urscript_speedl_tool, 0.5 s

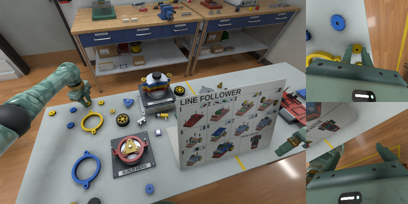R 496 452 154, 0 99 -11, 100 0 1, 110. L -363 552 456, 0 100 1, 23 -1 97, 27. Base. Head 0 50. Camera 567, 0 77 64, 100 0 0

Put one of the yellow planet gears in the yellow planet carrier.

speedl(in_tool([0.000, 0.000, 0.000, 0.00, 0.00, 0.00]), a=5) # right
rq_move(0) # right
speedl(in_tool([-0.016, -0.008, -0.100, 0.00, 0.00, -0.01]), a=5) # left
rq_move(255) # left
set_base([0.000, 0.000, 0.000])
set_head([0.00, 0.00])
